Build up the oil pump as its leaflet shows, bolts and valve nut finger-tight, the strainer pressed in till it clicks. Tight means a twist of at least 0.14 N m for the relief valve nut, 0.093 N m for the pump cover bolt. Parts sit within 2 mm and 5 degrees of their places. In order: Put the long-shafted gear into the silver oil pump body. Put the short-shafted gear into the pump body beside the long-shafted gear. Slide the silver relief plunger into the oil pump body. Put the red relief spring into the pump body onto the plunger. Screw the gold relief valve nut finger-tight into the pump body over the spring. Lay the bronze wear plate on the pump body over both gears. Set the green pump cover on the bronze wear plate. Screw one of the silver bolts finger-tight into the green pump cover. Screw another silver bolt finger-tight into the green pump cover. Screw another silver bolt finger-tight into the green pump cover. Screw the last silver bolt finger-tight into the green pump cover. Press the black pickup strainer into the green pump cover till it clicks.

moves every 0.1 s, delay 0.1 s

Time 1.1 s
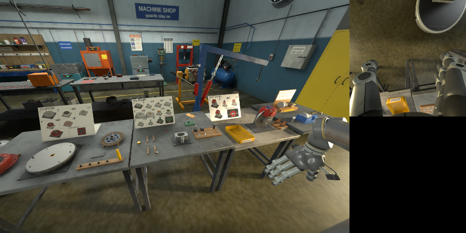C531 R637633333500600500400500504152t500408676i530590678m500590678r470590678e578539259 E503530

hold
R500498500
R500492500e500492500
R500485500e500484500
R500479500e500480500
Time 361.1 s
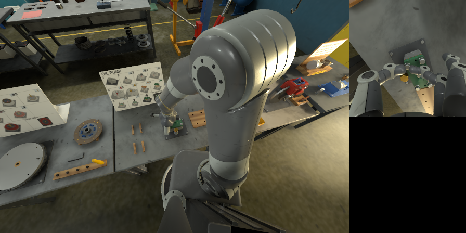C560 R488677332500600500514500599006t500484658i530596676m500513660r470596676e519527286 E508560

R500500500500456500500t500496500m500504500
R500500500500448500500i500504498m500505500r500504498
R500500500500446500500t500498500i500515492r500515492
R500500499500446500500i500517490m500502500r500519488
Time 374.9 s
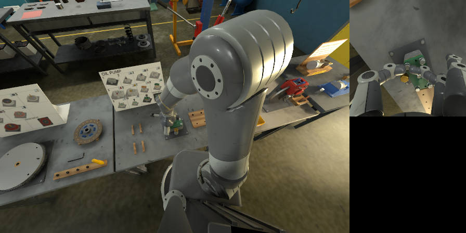C560 R488678332500600500515500599006t500484658i530602673m500512660r470602674e519527286 E508560

Rt500502499i500499500m500496498r500505497
Rt500501499i500502499m500498499r500501499
R500500500500496500500t500499500m500501500r500499500
R500500500500477500500t500498500m500502500
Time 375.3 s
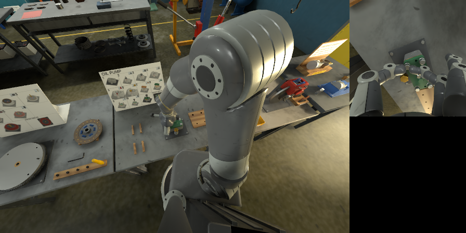C560 R488678332500600500512500599006t500484658i530602673m500513660r470600675e519527286 E508560

R500500500500456500500t500496500m500504500
R500500500500447500500i500502499m500505500r500506497
R500500500500446500500t500498500i500512493r500516490
R500500500500447500500i500516489m500502500r500522486
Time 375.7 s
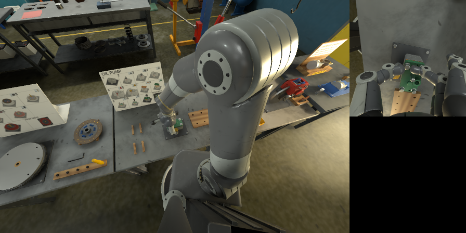C560 R488678332500600500441500580014t500480658i530606671m500517660r470600675e522527289 E508560

R500500499500447500500r500516489e505500503
R500500499500446500500r500517487
R500500499500450500500i500506495
R501500500500470500500r500510491
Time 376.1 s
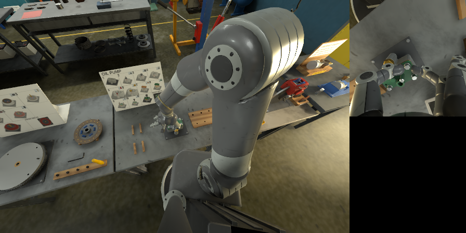C560 R488678332500600500401500512015t500480658i530614666m500518660r470618663e525527290 E508560

Rr500507493
R499500500500499500500i500505496r500505496
Ri500505496r500503497
R500500500500497500500t500504500i500508493m500495500r500505496
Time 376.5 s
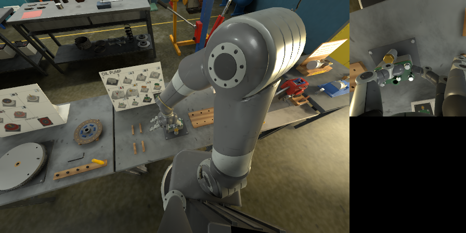C560 R488678332500600500400500503015t500480658i530619662m500518660r470622660e525527291 E508560

R501500500500478500500t500505500
R501500500500460500500t500505500m500495500
R500500500500471500500t500504500m500494500
Rt500499500m500494500
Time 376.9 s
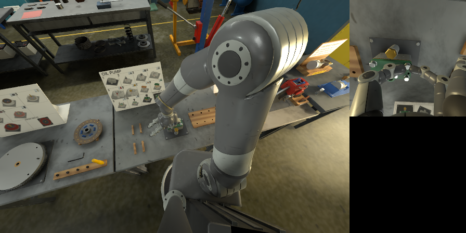C560 R488678332500600500407500464006t500484658i530622659m500513661r470625657e527527292 E508560

Rt500500499i500502498m500497498r500499501
R500500500500505500500t500503497i500499501m500494496r500496503
R501500501500524500500t500506496i500495504m500492494r500493506
R501500501500544500500i500491507r500493506
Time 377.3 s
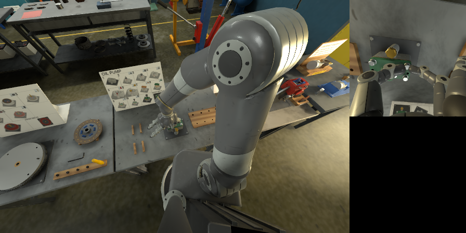C560 R488678332500600500401500488006t500483658i530619662m500512661r470620661e527527292 E508560

R501500500500552500500t500507497i500491507m500490494r500492506
R501500500500553500500i500492506r500492506
R500500500500554500500i500492505r500492506
R500500500500554500500i500493505m500489494r500492505
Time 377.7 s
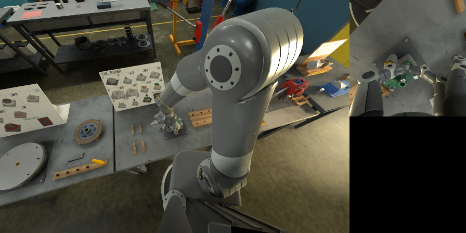C560 R488678332500600500418500558005t500484658i530610668m500512661r470612667e523527289 E508560

R500500500500553500500i500494504r500492505
R500500500500553500500i500494503r500493504
R500500500500553500500i500499500r500493504
R500500500500549500500i500499500r500494503
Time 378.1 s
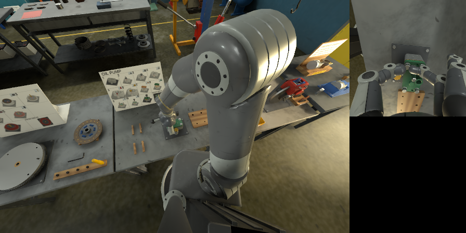C560 R488678332500600500487500599005t500484658i530603673m500512661r470604672e520527287 E508560

R500500500501530500500i500496502r500495503
R500500500501510500500r500496502
hold
Rt500504497i500496502m500492495
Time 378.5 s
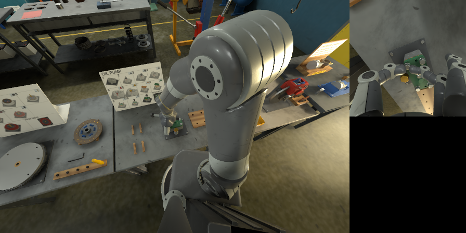C560 R488678332500600500515500599005t500484658i530599675m500512661r470598675e518527286 E508560

Rt500503498i500498501m500495497
R499500500500499500500t500501499i500501500m500498499
R499500500500495500500t500499500i500502499m500501500r500501500
R499500500500476500500t500498500m500502500
R500500500500456500500t500496500m500504500
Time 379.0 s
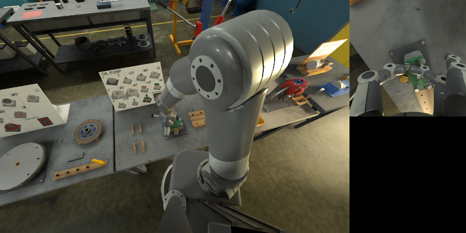C560 R488678332500600500498500600007t500483658i530600675m500513661r470599675e519527287 E508560

R501500500500448500500t500496500m500505500
R500500500500447500500i500508495r500508495
R500500499500446500500t500499500i500515490r500513492
R500500500500446500500i500516490r500514491
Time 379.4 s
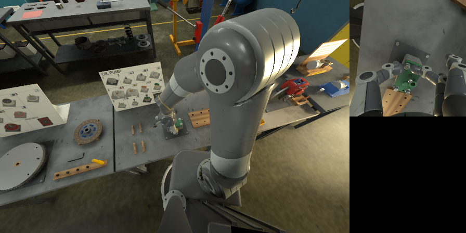C560 R488678332500600500425500566015t500480658i530606671m500518661r470604672e523527289 E508560

R500500500500447500500i500515489m500500499r500515490e505501504
R500500500500451499500i500511491r500513490
R500500499500470499500i500508494r500511491
R500500500500490500500
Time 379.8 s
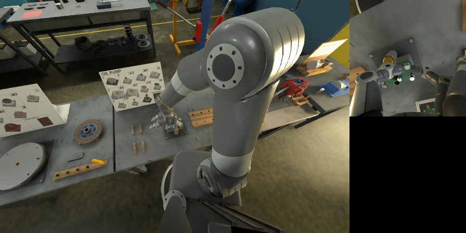C560 R488678332500600500400500505015t500480658i530622659m500518660r470620662e525527291 E508560

Ri500503498
Rr500505496
R500500500500497500500t500505500m500496500
R501500500500477500500m500495500
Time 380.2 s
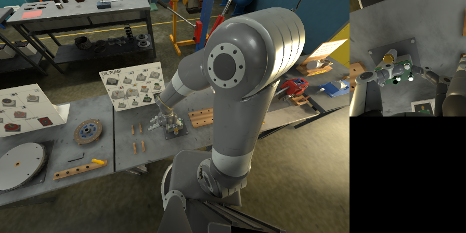C560 R488678332500600500400500501014t500480658i530625657m500517660r470623658e525527291 E508560

R501500500500461500500t500505500m500495500
R500500500500472500500t500504500m500495500
R500499500500491500500t500504500m500495500
Rt500502498m500495497r500499501
